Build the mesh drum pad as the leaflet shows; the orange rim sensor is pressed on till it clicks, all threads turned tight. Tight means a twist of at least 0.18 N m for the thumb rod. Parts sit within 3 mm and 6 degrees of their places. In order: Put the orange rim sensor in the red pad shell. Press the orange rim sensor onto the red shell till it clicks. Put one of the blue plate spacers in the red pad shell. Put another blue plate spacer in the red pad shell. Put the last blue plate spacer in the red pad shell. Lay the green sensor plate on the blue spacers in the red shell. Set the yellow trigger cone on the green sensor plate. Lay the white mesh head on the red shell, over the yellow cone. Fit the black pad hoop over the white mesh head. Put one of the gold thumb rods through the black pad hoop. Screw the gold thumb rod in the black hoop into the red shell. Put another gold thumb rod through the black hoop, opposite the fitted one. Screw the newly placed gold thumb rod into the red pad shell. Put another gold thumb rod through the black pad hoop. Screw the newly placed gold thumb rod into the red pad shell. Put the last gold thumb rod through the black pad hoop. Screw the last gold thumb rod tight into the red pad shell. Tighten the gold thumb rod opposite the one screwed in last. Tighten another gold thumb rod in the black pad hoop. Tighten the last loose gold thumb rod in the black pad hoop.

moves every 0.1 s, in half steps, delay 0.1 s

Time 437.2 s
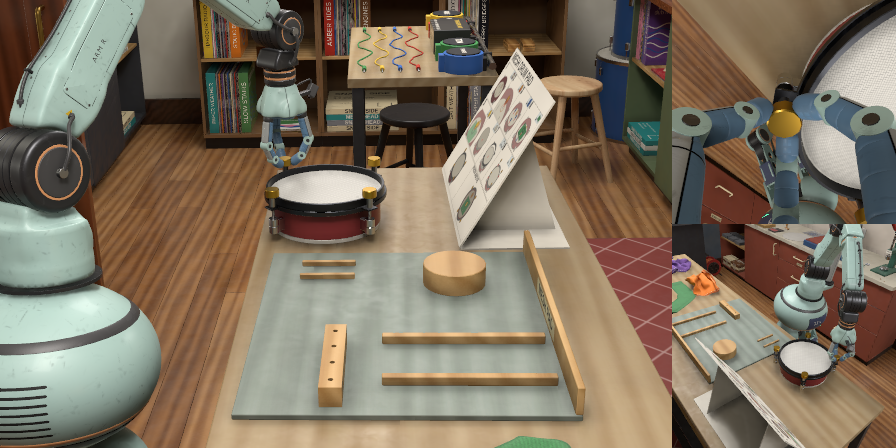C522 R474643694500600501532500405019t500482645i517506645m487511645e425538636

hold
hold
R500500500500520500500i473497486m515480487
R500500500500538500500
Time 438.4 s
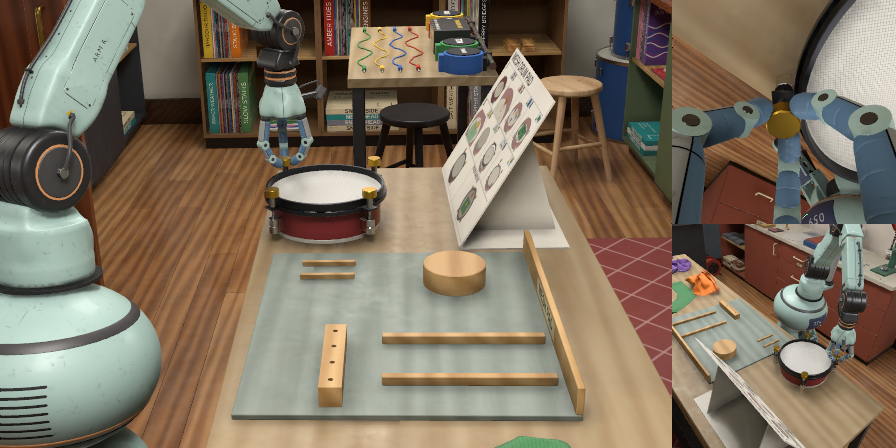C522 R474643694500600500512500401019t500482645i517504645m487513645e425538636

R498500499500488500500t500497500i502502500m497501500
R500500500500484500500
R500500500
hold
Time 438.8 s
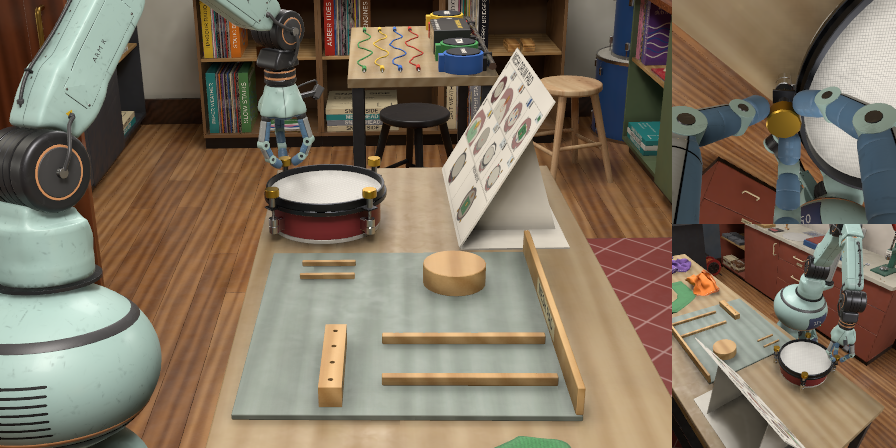C522 R474643694500600501521501402025t500479645i519505645m485514645e425538636

Rt500501500
hold
R500496500t500495500i506504500m494503500
R500482500t500484501i513511501m485506501
R498466499t500484501i513511501m485505501
R496448495504498498500i509509501m488503501
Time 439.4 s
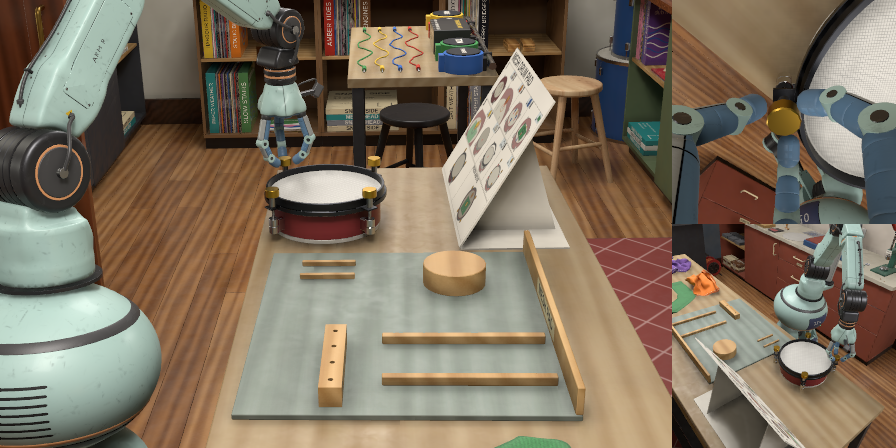C522 R474641694500600501521501402035t500474646i524509645m479516645e425538635

R493434492509498494500t500495500
R486438482515500486500i501503500
R479446475521502481500
R476452472525500479500
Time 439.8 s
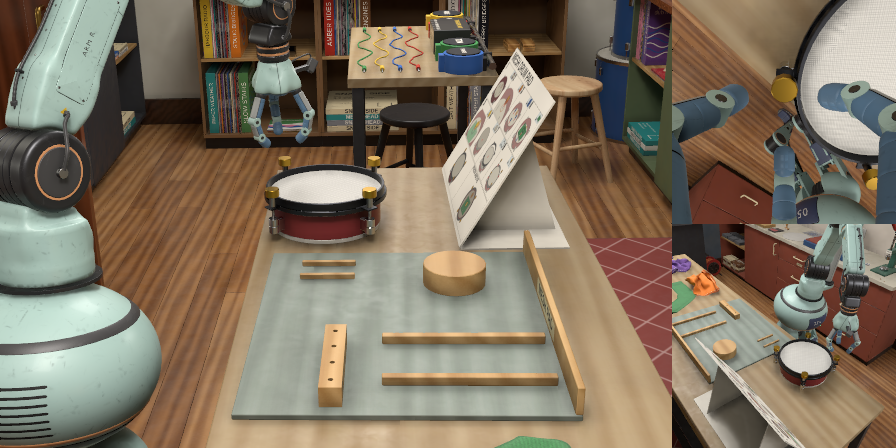C522 R473629692505600507522506403058t500462646i532518646m468519646e418530628

R477454471525500479500
R480458470525500479500
R479458472525500479500
R476458472524500478500
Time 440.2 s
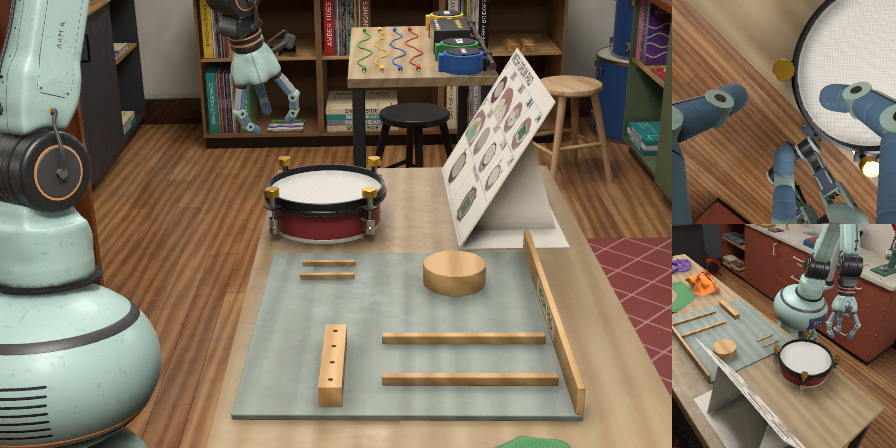C522 R468619686520594526524521405059t500462646i532519646m468519646e404520612

R477460473523500479500
R484468478519500484500
R489478485514500488500
R493488492
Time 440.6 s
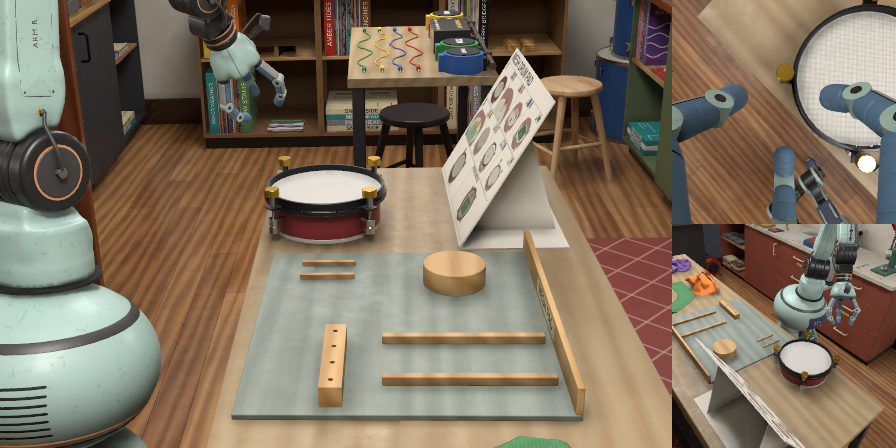C522 R464611681534584542528534410059t500462646i532519646m468519646e392516598

hold
hold
hold
hold
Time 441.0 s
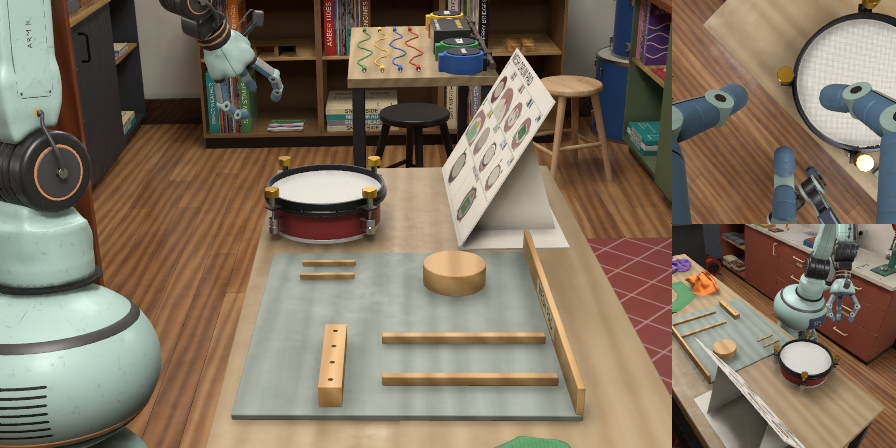C522 R463609680536582545529536411059t500462646i532519646m468519646e390516596

hold
hold
hold
hold
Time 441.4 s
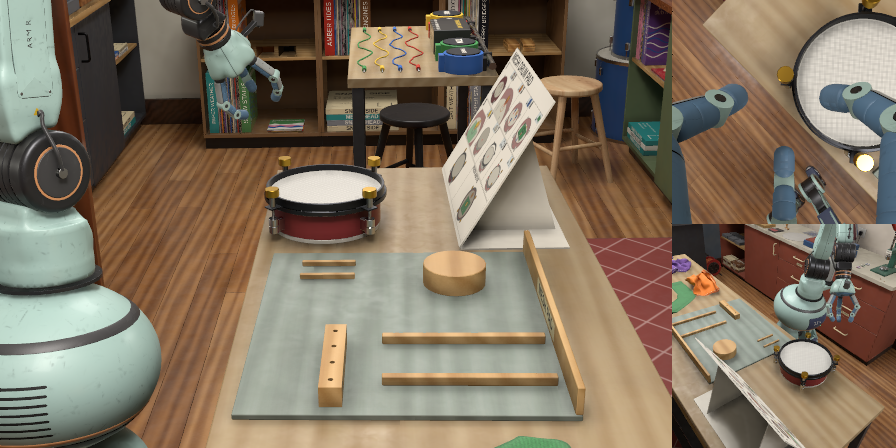C522 R463609680536582544529536411059t500462646i532519646m468519646e390516596

hold
hold
hold
hold
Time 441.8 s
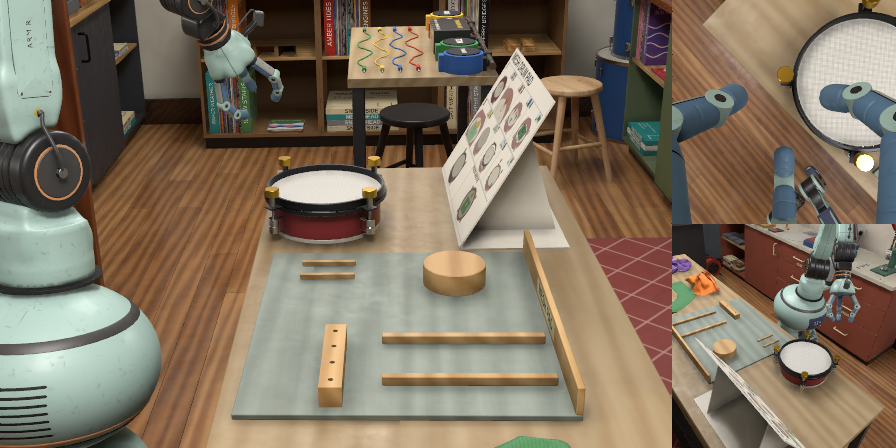C522 R463609680536582544529536411059t500462646i532519646m468519646e390516596

done
